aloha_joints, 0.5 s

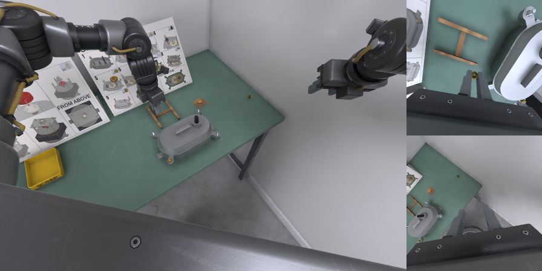R joints 126 34 -117 128 -65 -10 -5, 531 -221 337, 50 5 -86, 10 -100 0, 41. L joints 91 33 -110 86 -71 2 -74, 562 287 114, 0 -1 -100, -61 -79 1, 12. Torso joints 846. Base. Head 11 57. Camera 119 13 678, 53 10 -84, 19 -98 0
[1.582, 0.579, -1.912, 1.507, -1.233, 0.035, -1.299, 0.11, 2.195, 0.602, -2.037, 2.236, -1.140, -0.182, -0.081, 0.37, 0.846, 0.000, 0.000, 0.000, 0.190, 0.998]

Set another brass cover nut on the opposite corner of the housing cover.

[1.590, 0.250, -1.933, 1.215, -1.236, 0.140, -0.968, 0.00, 2.196, 0.602, -2.033, 2.237, -1.143, -0.180, -0.079, 0.37, 0.846, 0.000, 0.000, -0.001, 0.189, 0.998]
